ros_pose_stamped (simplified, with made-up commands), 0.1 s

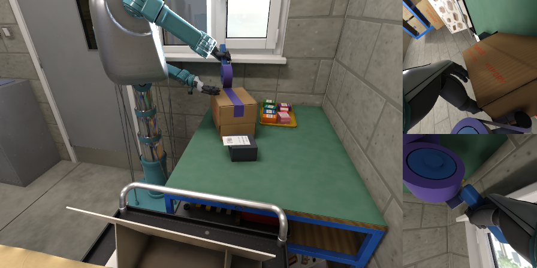R 530 -55 1180, 82 -57 11, 43 48 -76, 0, tips 33 76 98, 21 38 87, 5 34 70. L 375 -177 1022, 91 -37 -20, 37 93 -7, 70, tips 15 -5 124, 21 -89 125, 4 -90 125. Base. Camera -95 -1238 1409, 29 82 -49, 94 -35 -3
right_pose: {position: {x: 0.5298, y: -0.0549, z: 1.1800}, orientation: {x: -0.088, y: 0.663, z: -0.500, w: 0.551}}
right_gripper: {position: 0.0000}
right_thumb: {thumb_x: 0.0331, thumb_y: 0.0758, thumb_z: 0.0975}
right_index: {index_x: 0.0213, index_y: 0.0382, index_z: 0.0873}
right_middle: {middle_x: 0.0055, middle_y: 0.0342, middle_z: 0.0696}
left_pose: {position: {x: 0.3752, y: -0.1771, z: 1.0223}, orientation: {x: 0.124, y: 0.764, z: -0.146, w: 0.617}}
left_gripper: {position: 0.0697}
left_thumb: {thumb_x: 0.0150, thumb_y: -0.0045, thumb_z: 0.1245}
left_index: {index_x: 0.0208, index_y: -0.0888, index_z: 0.1253}
left_middle: {middle_x: 0.0040, middle_y: -0.0896, middle_z: 0.1251}
base: {forward: 0.0000, left: 0.0000, turn_left: 0.000}

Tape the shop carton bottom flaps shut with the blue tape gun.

right_pose: {position: {x: 0.5275, y: -0.0706, z: 1.1849}, orientation: {x: -0.071, y: 0.674, z: -0.478, w: 0.559}}
right_thumb: {thumb_x: 0.0263, thumb_y: 0.0900, thumb_z: 0.0812}
right_index: {index_x: 0.0204, index_y: 0.0314, index_z: 0.0812}
right_middle: {middle_x: 0.0026, middle_y: 0.0382, middle_z: 0.0660}
left_pose: {position: {x: 0.3758, y: -0.1757, z: 1.0155}, orientation: {x: 0.122, y: 0.769, z: -0.147, w: 0.610}}
left_gripper: {position: 0.0703}
left_thumb: {thumb_x: 0.0270, thumb_y: -0.0029, thumb_z: 0.1244}
left_index: {index_x: 0.0219, index_y: -0.0876, index_z: 0.1255}
base: {forward: 0.0001, left: 0.0002, turn_left: 0.000}
